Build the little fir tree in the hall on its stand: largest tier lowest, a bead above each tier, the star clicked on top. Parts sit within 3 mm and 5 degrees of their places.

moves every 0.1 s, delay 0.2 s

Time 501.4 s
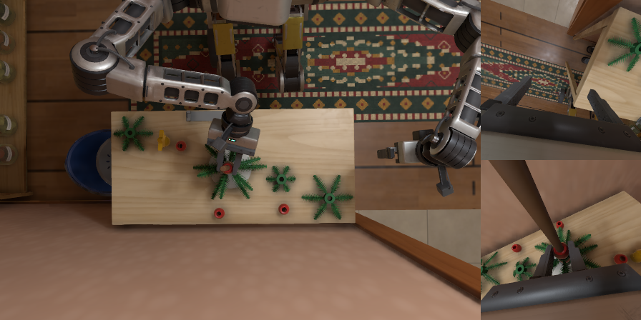C592 R485730241482566428403500525028e426676291 L594732252500600500400500493110e622699315

hold
R500503500501500500510
hold
hold
hold
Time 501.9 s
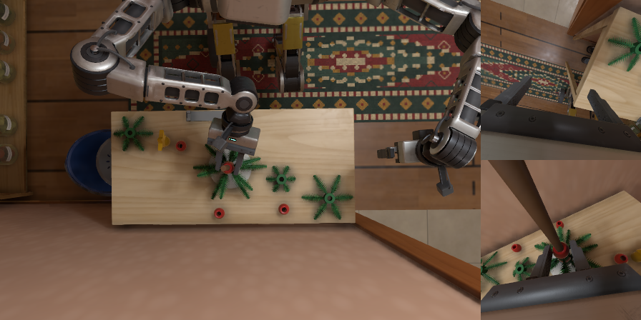C592 R485731241481567428403500525038e426676291 L594732252500600500400500493110e622699315

R500498501
R501496505
R504492512
R511486522500499500503
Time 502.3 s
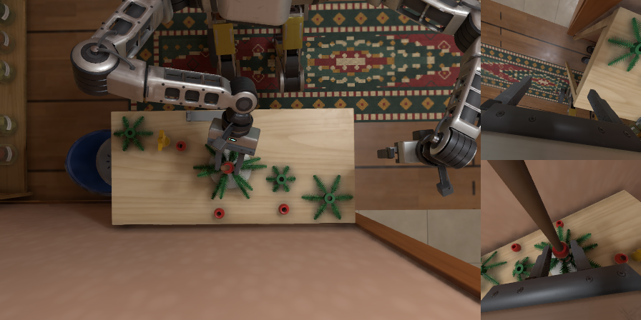C592 R485730241481567428403500525038e426676291 L594732252500600500400500493110e622699315

R519483526500496500500
R531492509500491500500e518492499
R543503488500486500500e524501491
R549509478500484500500e526508486
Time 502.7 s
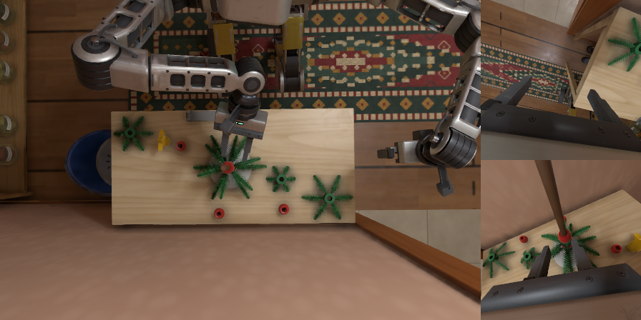C592 R493725250487567427402500518041e431672292 L594732252500600500400500493110e622699315

R549510476500483500500e525512485
R549511476500483500500e524514486
R549511475500483499500e524515487
R549510475500483499500
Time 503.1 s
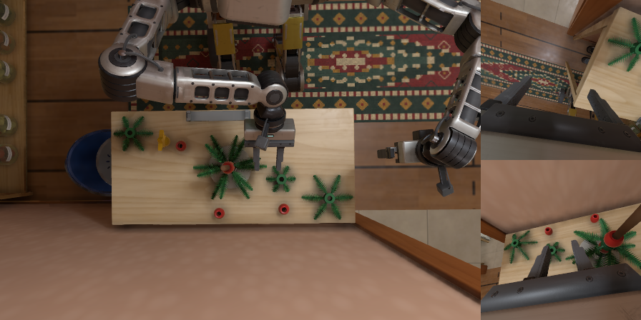C592 R515729240505567426400499493041e442676286 L594732252500600500400500493110e622699315

R548510476500483500500
R548510476499483500500
R548511477499483499500
R543515479500484499500
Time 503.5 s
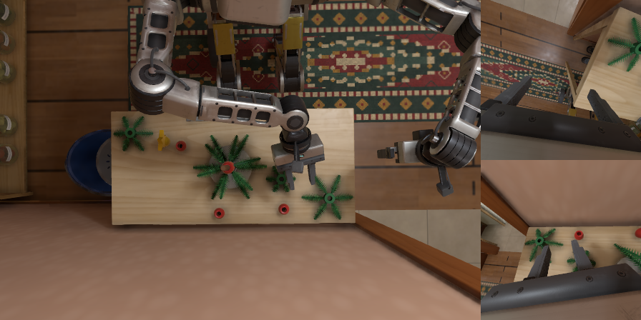C592 R534733231521567429404499472041e451682282 L594732252500600500400500493110e622699315

R535518482500486500500
R521518489499491500500
R508516496499495499500
R501509499
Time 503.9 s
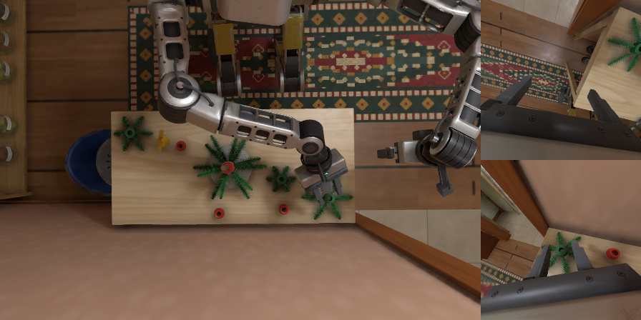C592 R552741223536567435413500451041e463694279 L594732252500600500400500493110e622699315

hold
R500500500
hold
R500501500
R500503499
R500506498
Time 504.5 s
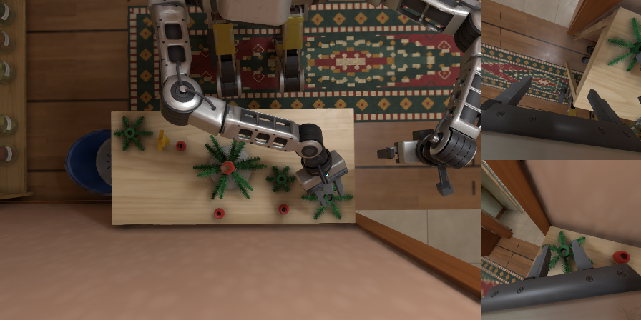C592 R552743222538567436414500449041e463695278 L594732252500600500400500493110e622699315

R501510497500501500500e505502500
R502514497
R502513497
R501511497500501500500
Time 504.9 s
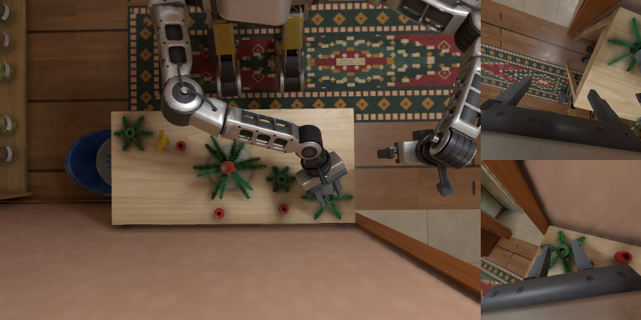C592 R552746221537567435413500450041e464697278 L594732252500600500400500493110e622699315

R500507498
R500504499
hold
hold
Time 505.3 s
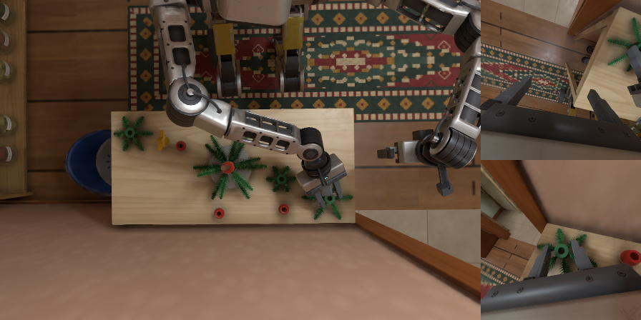C592 R553750220537567435413500451041e465699278 L594732252500600500400500493110e622699315

R500500500500500500460
hold
hold
hold
